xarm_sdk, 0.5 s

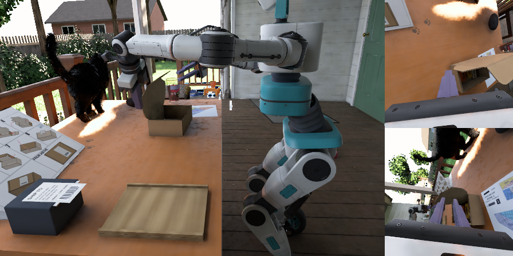R 534 -118 205, 53 80 -26, -10 -24 -96, 26. L 573 284 161, 16 -46 -87, -1 -89 46, 0. Base. Camera 127 1146 413, 25 -90 -35, -97 -25 -5
right.set_servo_cartesian([533.7, -118.3, 204.5, -105.0, -2.8, -32.8])
right.set_gripper_position(171)
left.set_servo_cartesian([572.7, 283.9, 161.3, 152.2, -8.3, 3.7])
left.set_gripper_position(0)
base.move(0.0, 0.0, 0.0)

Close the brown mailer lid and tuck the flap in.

right.set_servo_cartesian([574.5, -140.0, 172.7, -135.3, -9.4, -8.9])
right.set_gripper_position(0)
left.set_servo_cartesian([572.8, 283.9, 161.7, 152.1, -8.3, 3.7])
